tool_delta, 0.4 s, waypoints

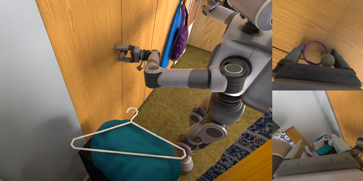R 331 271 802, -69 7 -72, -66 35 66, 94. L -64 629 856, -98 10 18, -13 -97 -21, 94. Camera 1642, 4 74 67, 100 -5 0

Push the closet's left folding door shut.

R500502500500500500500 L516500461500499500501
